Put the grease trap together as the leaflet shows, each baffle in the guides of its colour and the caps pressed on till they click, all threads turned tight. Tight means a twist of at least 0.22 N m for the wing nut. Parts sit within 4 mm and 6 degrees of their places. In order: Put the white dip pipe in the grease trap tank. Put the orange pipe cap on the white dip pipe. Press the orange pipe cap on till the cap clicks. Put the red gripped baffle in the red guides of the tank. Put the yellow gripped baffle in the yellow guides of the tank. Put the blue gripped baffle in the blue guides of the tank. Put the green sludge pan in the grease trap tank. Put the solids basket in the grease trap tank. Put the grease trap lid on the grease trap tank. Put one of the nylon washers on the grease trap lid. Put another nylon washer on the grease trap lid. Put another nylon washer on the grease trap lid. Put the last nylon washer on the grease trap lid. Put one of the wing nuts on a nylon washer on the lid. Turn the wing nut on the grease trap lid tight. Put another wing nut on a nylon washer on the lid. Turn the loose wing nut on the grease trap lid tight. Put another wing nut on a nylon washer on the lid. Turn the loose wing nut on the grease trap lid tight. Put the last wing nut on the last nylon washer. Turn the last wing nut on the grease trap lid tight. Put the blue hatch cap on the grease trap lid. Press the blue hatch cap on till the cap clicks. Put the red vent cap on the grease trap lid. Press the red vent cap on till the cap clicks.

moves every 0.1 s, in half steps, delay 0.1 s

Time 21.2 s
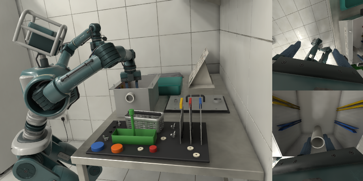C516 R488585530500600501600500501039e471519457 L434543611501600500570500429110e372521638

R500520498498500502509
hold
hold
R500472500e490480503
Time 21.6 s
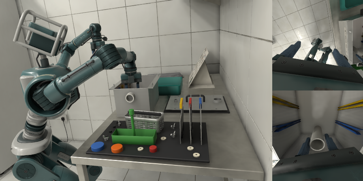C516 R489587530498600501600502501048e472521457 L435543611500600500570500429110e372521638

R502428500e482466502
R500420502
R500454502
R500492502500500500478
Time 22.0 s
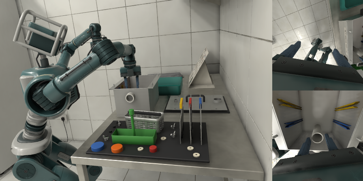C516 R489576530499600501600501501048e469516457 L434543611501600500570500429110e372521638

hold
R500504500
R500506500
R500514500
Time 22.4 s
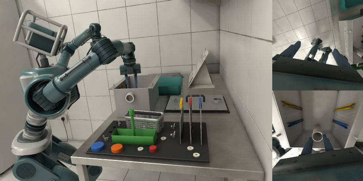C516 R489575531499600501600501501029e469515458 L434543611500600500570500429110e372521638

R500522500
R500530500
R500534500
R500546500
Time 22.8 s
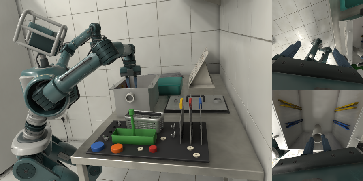C516 R489578531499600501600501501027e470516457 L434543611501600500570500429110e372521638

R500552498
R500546498
hold
R500528500
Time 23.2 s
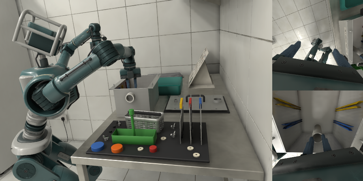C516 R489581531500600502600500501027e471518457 L434542611501600500570500429110e372521638

R500500500
R500486500
R500484500
hold
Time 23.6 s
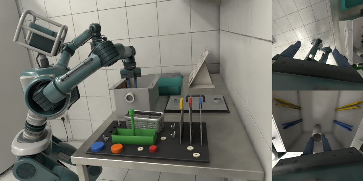C516 R489580531499600500600501501026e470518458 L435543611500600500570500429110e372521638

hold
hold
hold
R500474500500500500540
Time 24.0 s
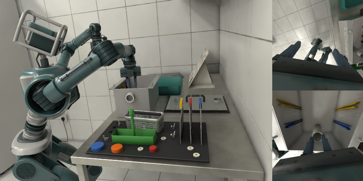C516 R489579531499600501600501501026e470517457 L434543611500600500570500429110e372521638

R500446498
R501412490e477464495
R501398472498498500500
R502416435
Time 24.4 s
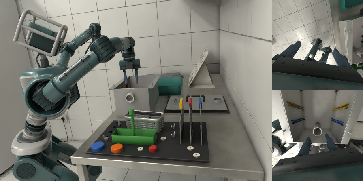C516 R489565529499600501600501501052e468513457 L434543611500600500570500429110e372521638

R502452399
R503482377500500500500
R503494371e474510384
R503500371
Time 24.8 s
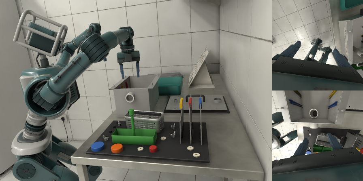C516 R489556508499600501600501502066e463510441 L434543611500600500570500429110e372521638

R505502373
R505502373
R503502371498498500500e457538407
R503500371e453540413
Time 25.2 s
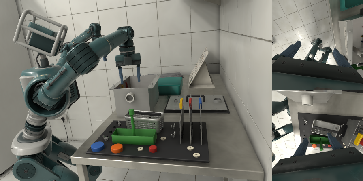C516 R490556481499600501600501502066e457516419 L435543611500600500570500429110e372521638

R505500373e452546419
R505502373e453550429
R503512375e452554435
R504544397498500498500
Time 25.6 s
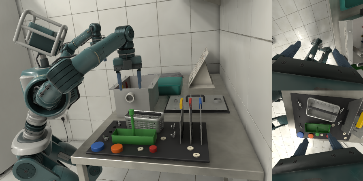C516 R490557451499600501600501503066e444528398 L434543611500600500570500429110e372521638

R505574423
R503584457
R500568484
R500538498
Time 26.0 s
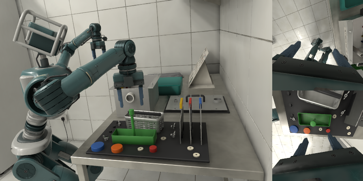C516 R490570441500600500600500503066e439538392 L434543611500600500570500429110e372521638

R500514500500500500500
hold
hold
B499503496
B495509486
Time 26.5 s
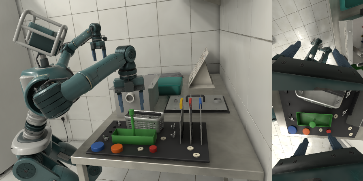C516 R490574441500600500600500503066e438540391 L434543611500600500570500429110e372521638

B490518472
B487525462
B486526460
B488522466
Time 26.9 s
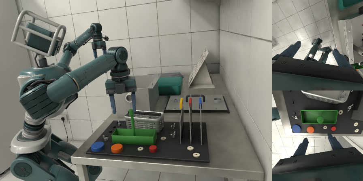C516 R480574438499600500600501496066e425540392 L436543612500600500565500424110e376521643

B492514478
hold
hold
R502502500
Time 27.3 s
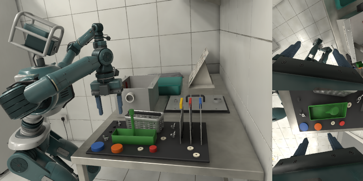C516 R470573437500600500599500489066e412540394 L438543613501600500560500420110e380521649

hold
hold
hold
R500524500
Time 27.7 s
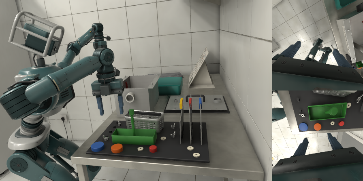C516 R471574437499600500599500489066e413540394 L438543613501600500560500420110e380521648

R500552500
R500586500
R500602500
R498594502
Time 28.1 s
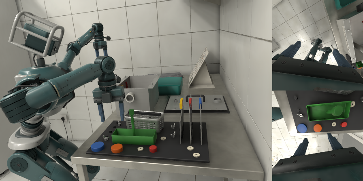C516 R471586437499600500599501489066e411545393 L438543613501600500560500420110e380521648

R498570502
R500542500
R500522500
R500510500
